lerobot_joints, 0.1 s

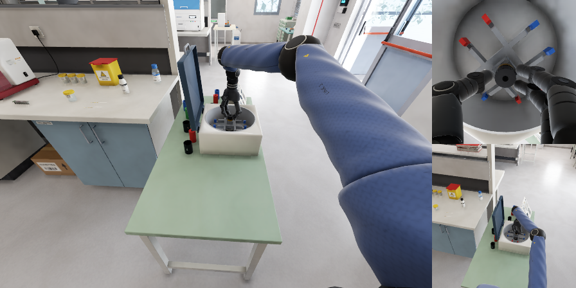R joints 102 16 -126 44 -74 31 86, 1044 -289 179, 0 -1 -100, 84 54 -1, 38, tips 0 -31 176, 15 29 178, -15 29 178. Torso joints 633. Base. Head -11 40. Camera 142 -21 738, 75 -14 -65, -19 -98 0
{"j1.pos": 101.8, "j2.pos": 15.8, "j3.pos": -126.3, "j4.pos": 44.0, "j5.pos": -74.5, "j6.pos": 30.8, "j7.pos": 86.1, "grip.pos": 25, "thumb_x.pos": 0.0, "thumb_y.pos": -31.1, "thumb_z.pos": 176.3, "index_x.pos": 15.2, "index_y.pos": 29.2, "index_z.pos": 178.1, "middle_x.pos": -15.2, "middle_y.pos": 29.2, "middle_z.pos": 177.6, "t1.pos": 632.9, "forward.pos": 0.0, "left.pos": 0.0, "turn_left.pos": 0.0, "pan.pos": -11.0, "tilt.pos": 40.0}

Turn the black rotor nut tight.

{"j1.pos": 104.2, "j2.pos": 15.1, "j3.pos": -133.8, "j4.pos": 46.9, "j5.pos": -68.4, "j6.pos": 36.2, "j7.pos": 63.4, "grip.pos": 25, "thumb_x.pos": 0.0, "thumb_y.pos": -30.4, "thumb_z.pos": 176.2, "index_x.pos": 15.2, "index_y.pos": 29.3, "index_z.pos": 178.1, "middle_x.pos": -15.2, "middle_y.pos": 29.3, "middle_z.pos": 177.5, "t1.pos": 632.4, "forward.pos": 0.0, "left.pos": 0.2, "turn_left.pos": 0.0, "pan.pos": -10.9, "tilt.pos": 40.0}
